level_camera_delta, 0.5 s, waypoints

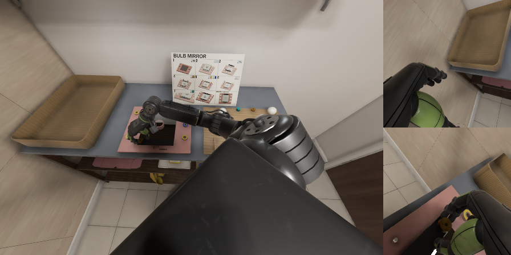R -254 575 327, -1 100 0, -94 -1 -34, 35, tips 16 23 125, 24 73 126, 7 74 126, -10 40 66, -21 39 59. L -488 168 40, 0 100 0, 70 0 -72, 96, tips 15 12 123, 21 -106 124, 4 -106 125, -13 -107 122, -28 -104 102. Base. Head -44 55. Camera 619, 0 82 57, 100 0 0

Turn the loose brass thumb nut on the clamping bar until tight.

R480501487501488500497t500500500i499497499m500497499r500500500l500500500 L499501501500500500500 B500500500 E501500
